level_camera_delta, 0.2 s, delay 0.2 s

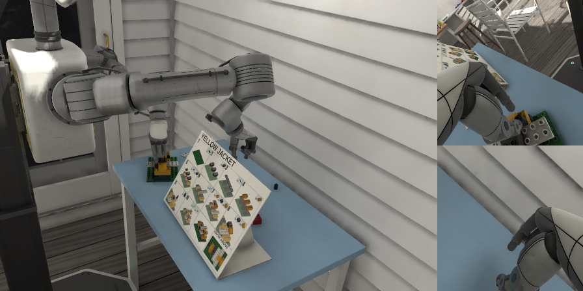R 119 668 1206, 0 100 0, 75 0 66, 26, tips 14 21 134, 17 80 135, 7 47 80, -11 44 71. L -207 734 1289, 0 100 -1, -21 1 98, 7, tips 16 -34 134, 17 -67 136, 7 -47 80, -11 -44 71. Base. Camera 1572, 3 46 89, 100 -6 0

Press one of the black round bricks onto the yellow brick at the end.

R500500500i500500500m500500499r500500499 L501501502501500501493t500495500i501509500m500500500r500500500 B500500500
